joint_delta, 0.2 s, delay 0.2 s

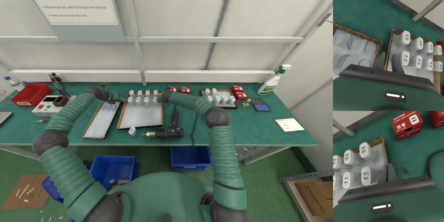R joints 6 64 50 69 102 -37 65, 734 34 776, 58 16 -80, 3 -98 -18, 3. L joints 54 72 72 67 127 -47 4, 712 349 807, 53 -24 -81, -5 -97 26, 22. Torso joints 471. Base. Head 0 52. Camera 110 3 1451, 61 0 -79, 0 -100 0

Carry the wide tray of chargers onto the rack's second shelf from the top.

R497499498499499495502497 L460535485453488511492500 B500500500
